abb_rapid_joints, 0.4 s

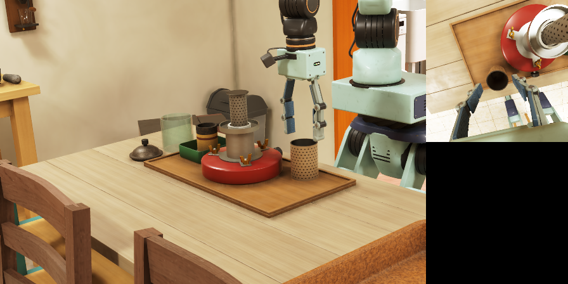R joints -30 21 -15 111 8 49 12, 451 136 123, 0 1 -100, -2 -100 -1, 80. Torso joints 349. Base. Camera 1494 1187 547, -57 -77 -29, -79 61 -7
MoveAbsJ [-30.4,21.1,-15.1,111.1,7.7,48.8,12.4], vmax, fine, tool0;
g_MoveTo 80.5;
Set_torso [349.0];
Set_base [0.0,0.0,0.0];

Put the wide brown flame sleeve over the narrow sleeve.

MoveAbsJ [-29.8,22.8,-14.7,112.1,8.4,46.1,11.7], vmax, fine, tool0;
Set_base [-0.2,0.1,0.0];
